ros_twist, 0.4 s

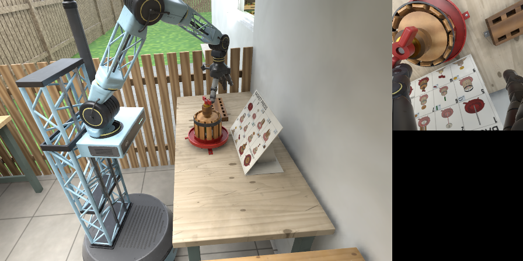R 583 348 274, 0 0 -100, 34 94 0, 152, tips 0 -90 177, 30 124 157, 0 90 178, -30 122 159. Base. Camera 640 -891 829, -14 83 -54, 99 12 -6

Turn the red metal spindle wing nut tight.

twist: {linear: {x: -0.122, y: -0.023, z: -0.001}, angular: {x: 0.00, y: 0.00, z: 0.00}}
gripper: {position: 0.152}
thumb: {thumb_x: 0.000, thumb_y: -0.004, thumb_z: -0.003}
index: {index_x: 0.000, index_y: 0.000, index_z: 0.000}
middle: {middle_x: 0.000, middle_y: 0.000, middle_z: 0.000}
ring: {ring_x: 0.000, ring_y: 0.000, ring_z: 0.000}
cmd_vel: {linear: {x: 0.000, y: 0.000}, angular: {z: 0.000}}
